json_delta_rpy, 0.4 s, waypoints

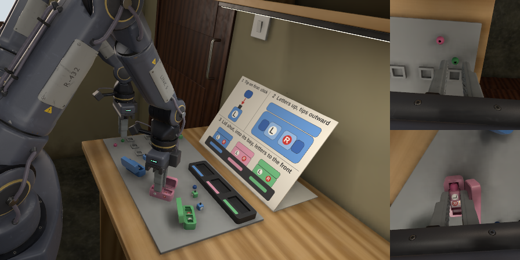R 421 -86 43, 0 0 -100, 73 69 0, 15. L 413 234 46, 0 0 -100, 3 100 0, 20. Base. Camera 131 -673 531, 49 76 -43, 87 -48 13

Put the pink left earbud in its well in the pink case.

{"right": {"position": {"x": 0.2, "y": -0.4, "z": 0.6}, "grip": 0.10}, "left": {"position": {"x": 1.9, "y": 0.4, "z": -22.4}}}
